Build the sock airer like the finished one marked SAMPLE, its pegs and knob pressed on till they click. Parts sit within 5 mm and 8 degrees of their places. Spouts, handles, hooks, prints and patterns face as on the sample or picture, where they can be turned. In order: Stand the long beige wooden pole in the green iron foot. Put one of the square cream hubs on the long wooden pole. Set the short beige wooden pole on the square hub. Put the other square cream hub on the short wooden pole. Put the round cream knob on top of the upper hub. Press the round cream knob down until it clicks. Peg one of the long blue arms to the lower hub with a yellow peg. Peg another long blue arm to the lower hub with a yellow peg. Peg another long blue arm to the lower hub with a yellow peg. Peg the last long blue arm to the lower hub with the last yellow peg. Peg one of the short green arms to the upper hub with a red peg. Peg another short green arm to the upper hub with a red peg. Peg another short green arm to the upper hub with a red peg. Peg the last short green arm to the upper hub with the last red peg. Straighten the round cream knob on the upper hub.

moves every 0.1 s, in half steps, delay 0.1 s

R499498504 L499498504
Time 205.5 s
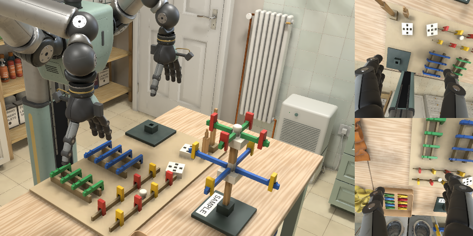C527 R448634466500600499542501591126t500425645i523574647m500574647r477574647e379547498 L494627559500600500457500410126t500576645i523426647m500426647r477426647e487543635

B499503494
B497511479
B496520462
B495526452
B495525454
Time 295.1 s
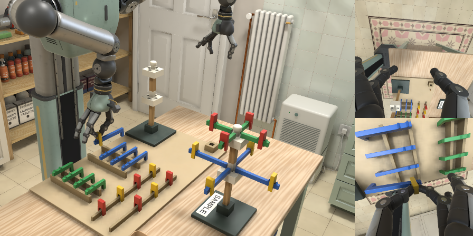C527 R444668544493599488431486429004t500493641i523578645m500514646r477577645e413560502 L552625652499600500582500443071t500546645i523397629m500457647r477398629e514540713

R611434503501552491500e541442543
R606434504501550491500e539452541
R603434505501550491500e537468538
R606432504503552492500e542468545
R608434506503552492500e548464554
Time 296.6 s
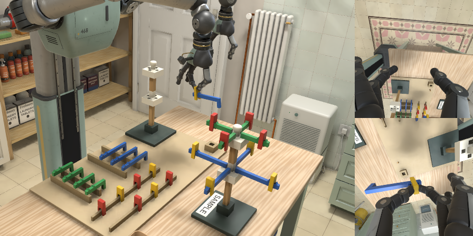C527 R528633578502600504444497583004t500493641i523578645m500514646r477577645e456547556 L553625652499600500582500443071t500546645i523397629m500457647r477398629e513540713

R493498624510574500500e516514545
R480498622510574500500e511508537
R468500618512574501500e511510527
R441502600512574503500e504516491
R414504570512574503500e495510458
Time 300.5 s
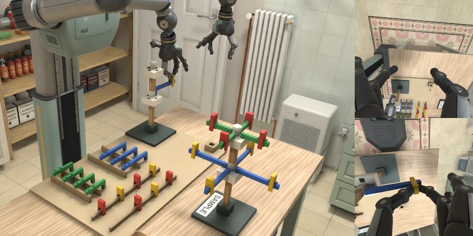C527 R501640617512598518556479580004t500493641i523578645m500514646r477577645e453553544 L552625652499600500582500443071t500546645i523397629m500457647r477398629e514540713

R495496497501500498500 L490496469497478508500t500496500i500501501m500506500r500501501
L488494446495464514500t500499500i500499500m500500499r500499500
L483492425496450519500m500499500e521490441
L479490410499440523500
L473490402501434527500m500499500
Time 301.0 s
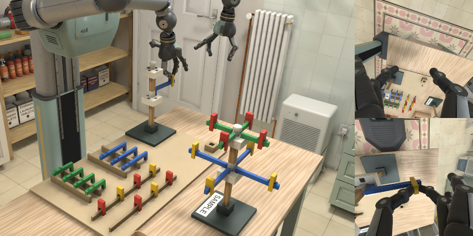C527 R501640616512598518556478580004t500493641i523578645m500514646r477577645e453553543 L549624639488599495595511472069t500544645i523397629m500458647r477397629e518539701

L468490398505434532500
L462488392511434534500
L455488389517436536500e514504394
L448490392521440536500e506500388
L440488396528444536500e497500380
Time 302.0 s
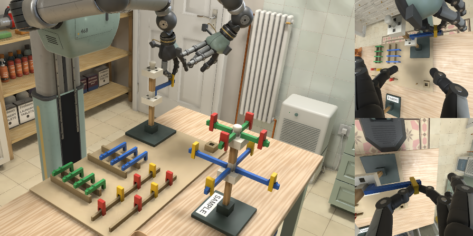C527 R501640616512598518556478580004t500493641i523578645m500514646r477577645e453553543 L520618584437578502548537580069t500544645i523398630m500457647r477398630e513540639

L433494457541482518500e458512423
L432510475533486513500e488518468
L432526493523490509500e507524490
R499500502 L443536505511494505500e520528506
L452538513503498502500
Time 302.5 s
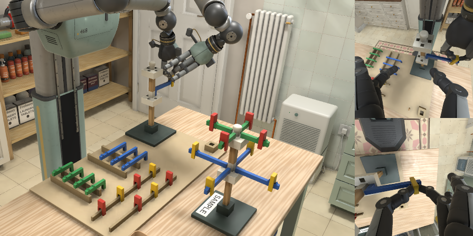C527 R500640616512598518556478580004t500493641i523578645m500514646r477577645e453553543 L503621576426566516533514593069t500544645i523398630m500457647r477398630e510544630

L454540517
L455538516
L460534516
L464528517
L468522515
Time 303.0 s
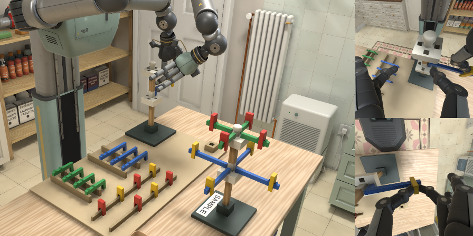C527 R501640616512598518556478580004t500493641i523578645m500514646r477577645e453553543 L492632581426565516533514594069t500544645i523398630m500457647r477398630e520554639

L473518515
L475516515
L478516514
L478516514
L479512513
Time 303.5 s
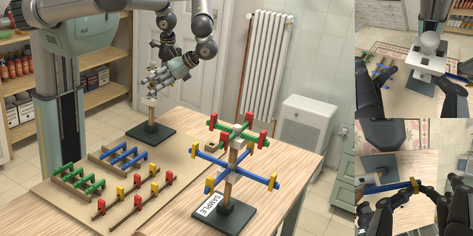C527 R501640616512598518556478580004t500493641i523578645m500514646r477577645e453553543 L486637584426565516533514594069t500544645i523398630m500457647r477398630e524560645

L487504508
hold
hold
hold
L497504498
R496498499 L497510498
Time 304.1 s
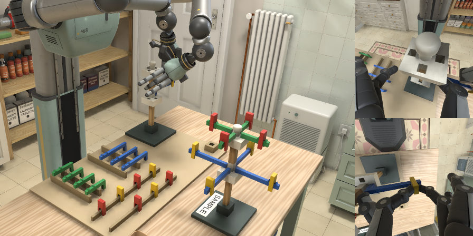C527 R501640616512598518556478580004t500493641i523578645m500514646r477577645e453553543 L484639586426565516532514594069t500544645i523398630m500457647r477398630e525561646

R497500498 L497514498
R497504498 L497514501
R496506499 L497512501
R496504499 L497510501
R497502498 L497508501
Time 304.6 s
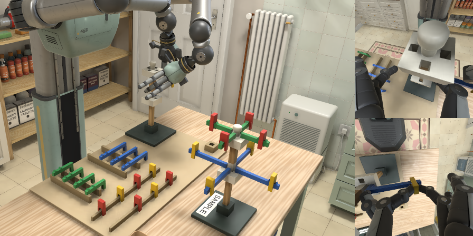C527 R500641616512598518556478580004t500493641i523578645m500514646r477577645e453554543 L484642585426565516532513594069t500544645i523398630m500457647r477398630e524562645

hold
hold
hold
R497502498 L496508499t500501500
R497508498 L496514499
R496510499 L497516501
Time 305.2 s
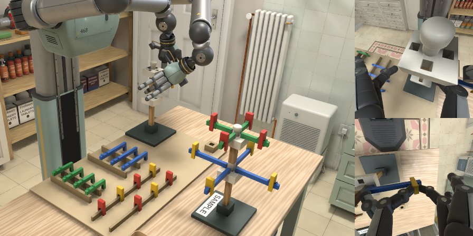C527 R500642616512598518556478580004t500493641i523578645m500514646r477577645e453554543 L484642585426565517532513594069t500544645i523398630m500457647r477398630e524563644

R497508501 L497516501t500501500
R497508501 L497516501
R497506501 L497516501
L497512501
R497498498
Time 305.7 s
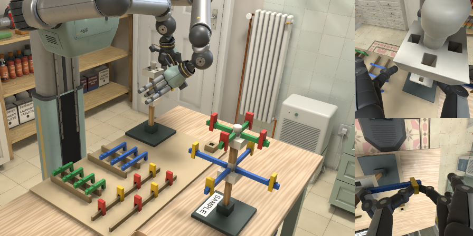C527 R500645616512598518556478580004t500493641i523578645m500514646r477577645e454556543 L484645585426565517532513594069t500544645i523398630m500457647r477398630e524565644

hold
Lt500502500
L497504501
L497492501
L498474499
L503456495t500501500
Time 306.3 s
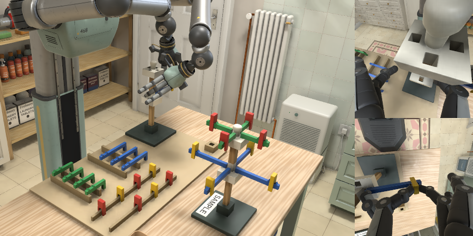C527 R500645616512598518556478580004t500493641i523578645m500514646r477577645e454556543 L484644585426565517533513594070t500545645i523398630m500457647r477398630e525563645

L510452492t500499500
L512462489
L516476487
L517482485
L518480484
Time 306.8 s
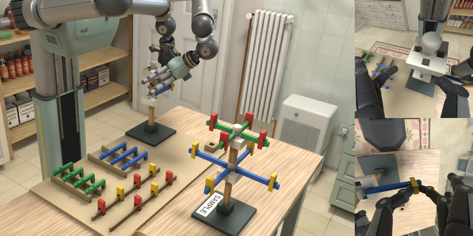C527 R500645616512598518556478580004t500493641i523578645m500514646r477577645e454556543 L488635583426565516532514594070t500545645i523398630m500457647r477398630e522556641

L520476485
L527470485
L532464485
L536460486
L539458485e457462461
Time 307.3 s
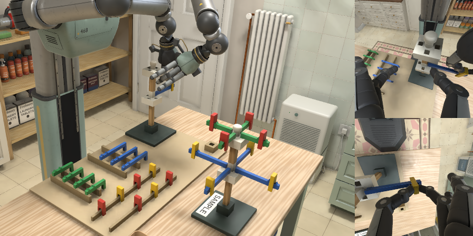C527 R500645616512598518556478580004t500493641i523578645m500514646r477577645e454556543 L497627578426565516532514594070t500545645i523398630m500457647r477398630e513547632

L540460488498500499500e462470467
L550462498491504496500e475476483
L559468509480508491500
L572484537461516486500
L584500562445524477500
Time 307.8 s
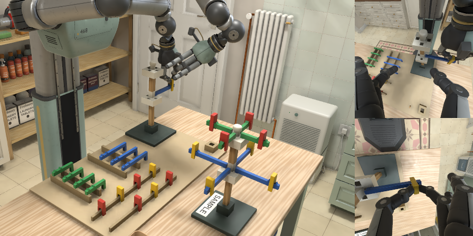C527 R500645616512597518556478580004t500493641i523578645m500514646r477577645e454556543 L511618578430570512537523590070t500545645i523398630m500457647r477398630e511539635

L585508582440532471500
L579508590442538468500e532476631
L568508592452544465500e520488616
L563508596459548460500e516498608
L555506600468554461500e509502603
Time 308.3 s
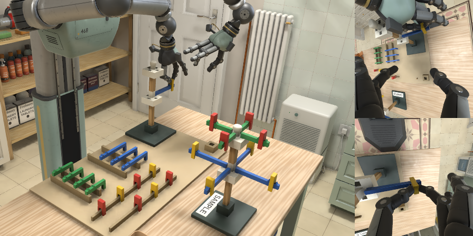C527 R500645616512598518556478580004t500493641i523578645m500514646r477577645e453556543 L534621601453588491573545551070t500545645i523398630m500457647r477398630e519534672

L546506604476558464500e505510595
L541508610482564463500e501516595
L533508607488564465500e494518588
L527506603494564467500e484506576
L520506598500566468500e478498567
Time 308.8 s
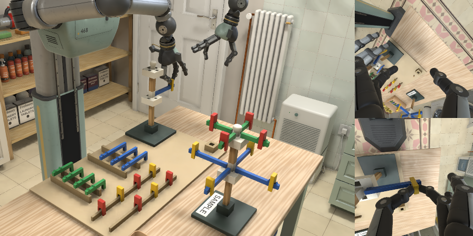C527 R500645616512598518556478580004t500493641i523578645m500514646r477577645e453556542 L547624630479597490598520493070t500545645i523398630m500457647r477398630e518537699

L514504587504562473500e478494553
L511504580506558477500
L508502559507542483500e488508535
L505502539505528489500e498518525
L500500517503514495500e503514509
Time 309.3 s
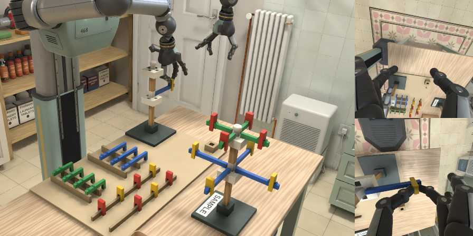C527 R500645616512598518556478580004t500493641i523578645m500514646r477577645e453556542 L552625651498600498585501447070t500545645i523398630m500457647r477398630e513539713

hold
hold
hold
Rt500527482m500451463 Lt500498500i500499499m500502500r500499499
Rt500510495m500480491 Lt500495500m500505500
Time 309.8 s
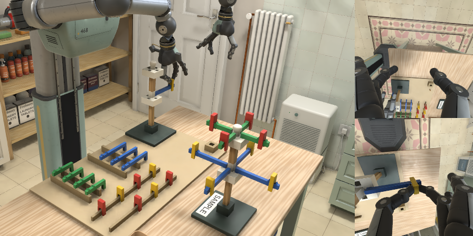C527 R500645616512598518556478580004t500493641i523578645m500514646r477577645e453556542 L552626652499600499582500443070t500545645i523398630m500457647r477398630e513539713

Rt500499500m500499500 Lt500491500m500509500
Rm500500499 Lt500489500i500499499m500511500
Rm500500499 Lt500488500m500510500
Rt500500499m500499499 Lt500488498i500500499m500518496r500500499
Rt500497500i500502499m500501500r500502499 Lt500500501i500498498m500501500r500498498
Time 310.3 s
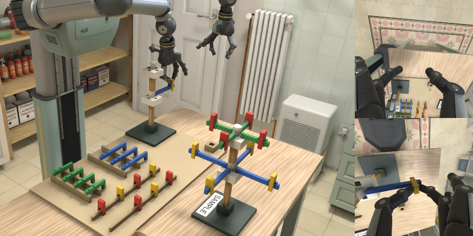C527 R500645616512598518556478580009t500491641i523578645m500518647r477577645e453556542 L552626652499600499583500444042t500532644i523399631m500472646r477400631e513539713

R497498501t500490502i500509496m500505500r500509495 Lt500500501i500498498m500500501
Rt500482503i500514493m500509500r500514492 Lt500500501i500497498r500497498
Rt500486503i500517490m500507500r500514492 Li500496496r500496496
Ri500514490m500504500r500513492 Li500497497r500497498
Rt500496501i500511492r500511493
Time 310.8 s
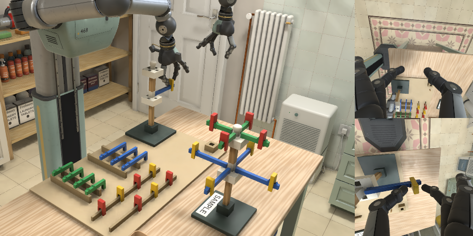C527 R500645616512598518556478580031t500477644i523593637m500525647r477591638e453556542 L552626652499600499583500444041t500531645i523398630m500472647r477398630e513539713

Ri500507494r500509493
hold
Ri500502498r500503497
Rt500499500r500503497
hold
Rr500504496
R497496501
R497488501
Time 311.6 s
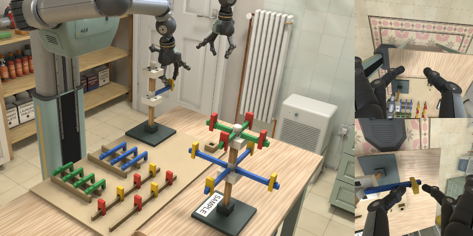C527 R500645616512598518556478580034t500474645i523602629m500525647r477600632e453556542 L552626652499600499583500444041t500530645i523397629m500472647r477398630e513539713

R496478499
R497468498
R497456498498498499500
R497434501495482497500e488452511
R497412498493464495500e480432518
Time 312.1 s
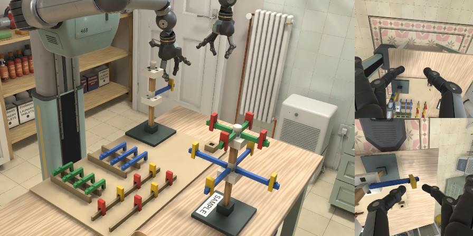C527 R500636616513598518554478581034t500474645i523602629m500525647r477600632e451549543 L552626652499600499583500444041t500530645i523397629m500472647r477398630e513539713

R495394489489446495500
R491388474487434494500
R482408444486430495500
R474434414488428497500
R469462389489430498500e438458453
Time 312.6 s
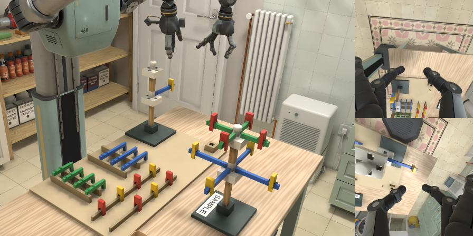C527 R499612610510599513508486599034t500474645i523602629m500525647r477600632e443532544 L552626652499600499583500444041t500530645i523397629m500472647r477398630e513539713

R465486377489434498500
R465498374489436498500
R464504379490438500500
R465516381490436500500
R466530383490434500500e449498461
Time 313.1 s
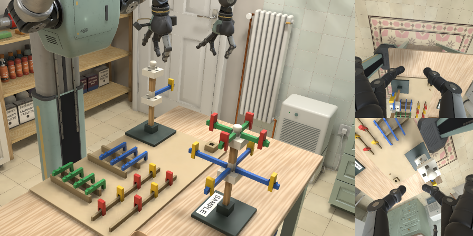C527 R489608574505600508442496582034t500474645i523602629m500525647r477600632e422526526 L552626652499600499583500444041t500530645i523397629m500472647r477398630e513539713

R469548389492436502500
R470562395492436502500
R470574402492436502500
R472580403492436502500
R472582406493438503500e489528473
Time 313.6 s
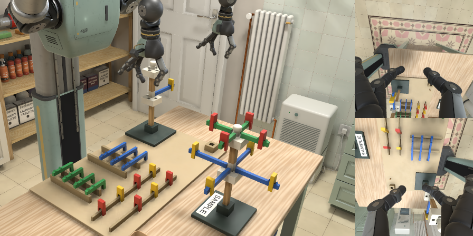C527 R482622547501600503408500540034t500474645i523602629m500525647r477600632e414529518 L552626652499600499583500444041t500530645i523397629m500472647r477398630e513539713

R473580409495438504500e493538468
R473580409495438504500e494558459
R472582406495438504500e493570457
R472582406497438505500e491570460
R473580409497438505500e492570466
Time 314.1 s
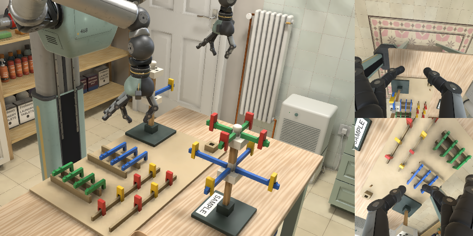C527 R475648519497600497403497477034t500474645i523602629m500525647r477600632e410546505 L552626652499600499583500444041t500530645i523397629m500472647r477398630e513539713

R473582409495438507500e493568471
R474580410495438507500e494568477
R475574415497442505500e496568481
R479566425498448506500e497556486
R484548445498462503500e506538495
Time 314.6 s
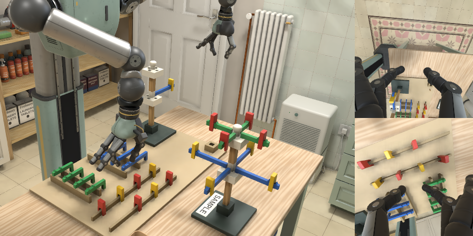C527 R469668496494600493427490432034t500474645i523602629m500525647r477600632e408560500 L552626652499600499583500444041t500530645i523397629m500472647r477398630e513539713

R489532466498474503500e501528496
R494512484 L498498503
R496502495500496500500
hold
hold
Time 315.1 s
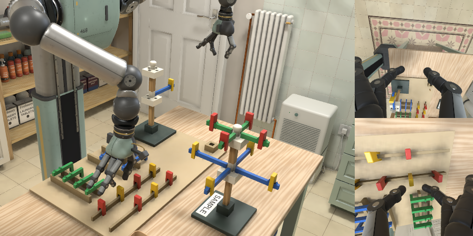C527 R466676487493599490444488418034t500474645i523602629m500525647r477600632e408567498 L552625652499600499583500444041t500530645i523397629m500472647r477398630e513539713

hold
hold
R501498503
hold
hold
hold
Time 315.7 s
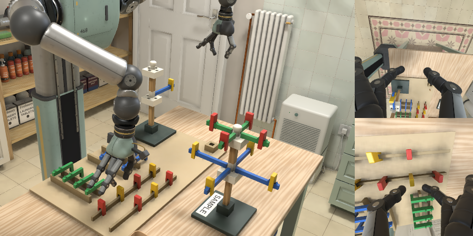C527 R467676487493599490444488418034t500474645i523602629m500525647r477600632e408567498 L552625652499600499583500444041t500530645i523397629m500472647r477398630e513539713

R499512502t500503500m500496500r500503497
R499524504t500504500m500495500
R498526503m500495500
R499524502t500503499m500494498r500503497e507524500
R500522500t500517494i500496503m500474489r500501499e506530499
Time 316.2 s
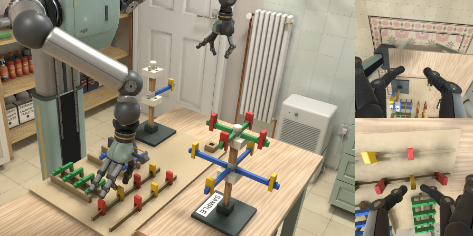C527 R467681488493599490444488418025t500477644i523602629m500520646r477599632e409570498 L552625652499600499583500444041t500530645i523397629m500472647r477398630e513539713

R497520501498500499500t500502500i500501500m500499500r500503497e501522498
Rt500509498i500498502m500488496r500502498e504510501
R497502501t500495503i500502499m500512505r500504496
Rm500509503
Rt500494502m500512503r500504496
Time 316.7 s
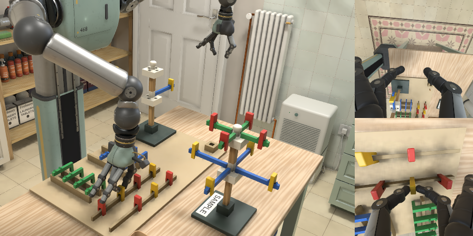C527 R467684488493599490443488418018t500481644i523602630m500516646r477598633e409573498 L552625652499600499583500444041t500530645i523397629m500472647r477398630e513539713

Rt500497501m500504501
Rt500499500
Rm500499500r500507494
hold
Rm500499500r500504496
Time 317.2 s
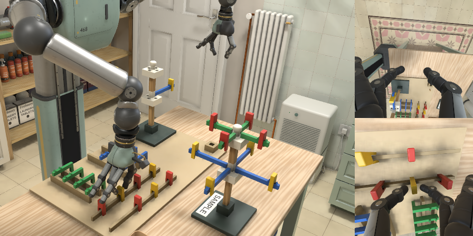C527 R467684488493599490443488418024t500479645i523603629m500521647r477600632e409573498 L552625652499600499583500444041t500530645i523397629m500472647r477398630e513539713

hold
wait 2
Rm500499500
Rt500504500m500495500
Rt500505500m500494500
Rt500505500m500494500
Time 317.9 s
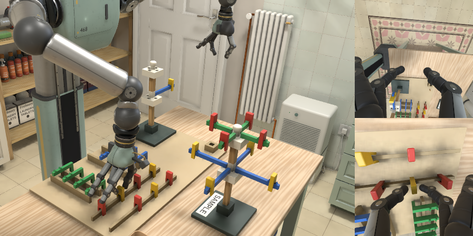C527 R467684488493599490443488418020t500480645i523603629m500518647r477602629e409573498 L552625652499600499583500444041t500530645i523397629m500472647r477398630e513539713

Rt500505500m500494500
Rt500505500m500494500
Rt500505500m500494500
Rt500509496m500485493r500499501
Rt500525486i500497503m500462474r500497503
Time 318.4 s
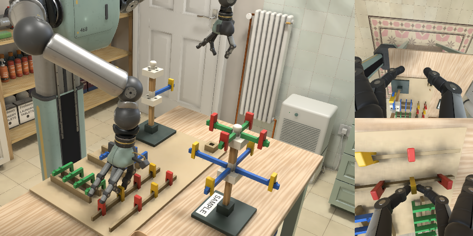C527 R467684488493599490443488418009t500486645i523603629m500512648r477602629e409573498 L552625652499600499583500444041t500530645i523397629m500472647r477398630e513539713

Rt500538472i500494505m500448450r500494505
Rt500540469i500493505m500447445r500494505
R497488501t500540470i500494505m500446445r500494505
R497470501t500539471i500494505r500494505
R488458525i500493505m500446444r500493505
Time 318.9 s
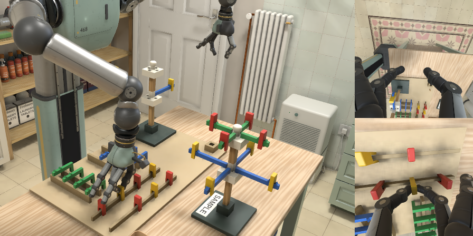C527 R467683488493599490443488418004t500489643i523596635m500510646r477596635e408571498 L552625652499600499583500444041t500530645i523397629m500472647r477398630e513539713

R470458565r500493504
R457458592r500493504
R453456601i500495503r500493504
R451460607i500495503r500493504
R453464608502502501500t500538472i500495503r500493504
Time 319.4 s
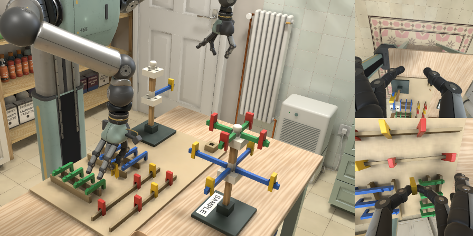C527 R459672505494599489443488418004t500489643i523588640m500510646r477586641e401566496 L552625652499600499583500444041t500530645i523397629m500472647r477398630e513539713

R453480608e508488503
R455500602e528482509
R464518582e537486513
R477528552e532504510
R486524524e517512504
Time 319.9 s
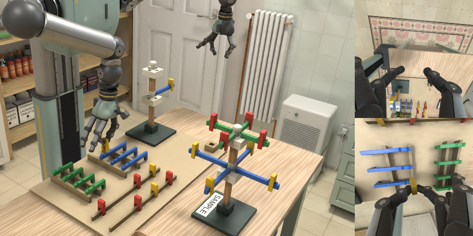C527 R448669533494599490443488419004t500489643i523584643m500510646r477580645e405562498 L552625652499600499583500444041t500530645i523397629m500472647r477398630e513538713

R494510508503500499500
R497502501
hold
hold
hold
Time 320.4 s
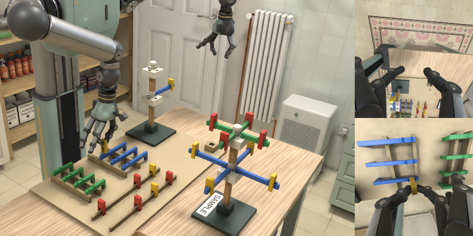C527 R446673536494599491443489419004t500489643i523583643m500510646r477579645e407564498 L552625652499600499583500444041t500530645i523397629m500472647r477398630e513539713

R499504502495500504500
R501508503491500506500
R501510503493500503500
R497512501497500501500
R496518499
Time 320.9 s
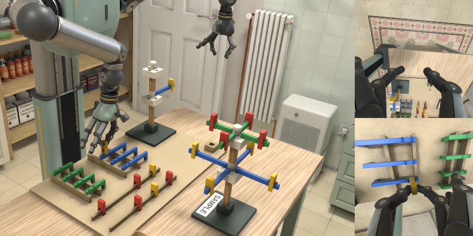C527 R447675536491599487443484419004t500489643i523583643m500510646r477579645e412565500 L553626652499600499583500444041t500530645i523397629m500472647r477398630e513539713

R497522498
R498522499
R498524499
R497522501
R496522499
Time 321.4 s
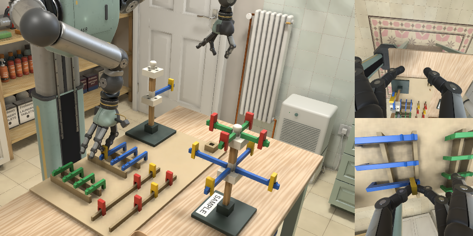C527 R447680536491599486443484419004t500489643i523583643m500510646r477579645e414569500 L552625652499600499583500444041t500530645i523397629m500472647r477398630e513539713

R497522498
R495522497
hold
Ri500499500m500445446r500499500
hold
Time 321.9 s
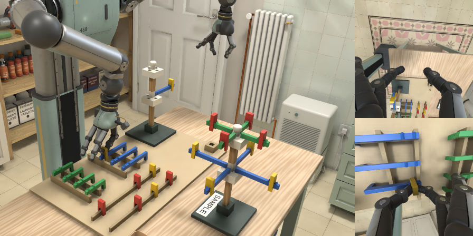C527 R447681536491599486443483419004t500491642i523583643m500512645r477579645e414570500 L552626653499600499583500444041t500530645i523397629m500472647r477398630e513539713

Ri500498501
R495516497i500497501r500499500
R495504497
R495488497
R495466497i500498501
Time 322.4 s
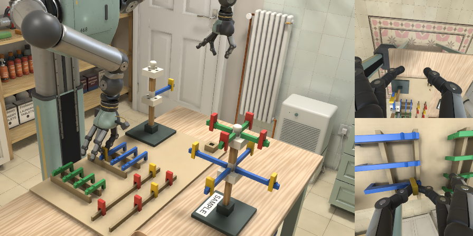C527 R447681536491599486443483419004t500490642i523579644m500512645r477577645e414570500 L552626652499600499583500444041t500530645i523397629m500472647r477398630e513539713

R496440499500504500500
R496424502501514498500e478448497
R497412501501528496500e475428505
R498398499501538496500e467414509
R497386501502544497500e458406515
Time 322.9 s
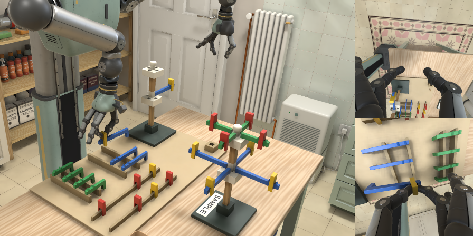C527 R447659536491599489429486431004t500490642i523578645m500512645r477577645e406553501 L552625652499600499583500444041t500530645i523397629m500472647r477398630e513539713

R500382510504548498500e461410522
R501388523503552499500e471414531
R506408552503556499500e495432535
R512430581503558499500e521454534
R515460602502554501500e550474534
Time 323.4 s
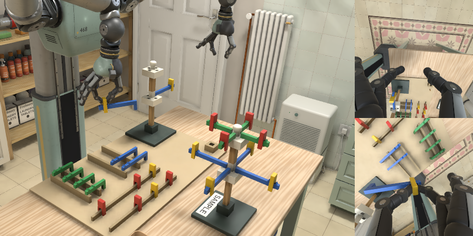C527 R448632547489599497404489474004t500490642i523578645m500512645r477577645e401532508 L552625652499600499583500444041t500530645i523397629m500472647r477398630e513539713

R517486611502548501500e568490535
R517498613502546501500e576498537
R518500619503546502500e580502542
R515500617503546502500e578508546
R515500617502546501500e577510550
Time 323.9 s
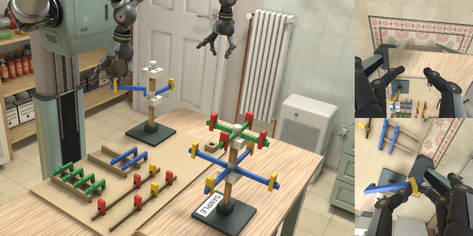C527 R453630578487599503402487517004t500490642i523578645m500512645r477577645e421531520 L552626652499600499583500444041t500530645i523397629m500472647r477398630e513539713

R515502617502546501500e578514556
R516504615503544502500e574518558
R513514601502540504500e567522555
R512524586502534504500
R505534549502520501500
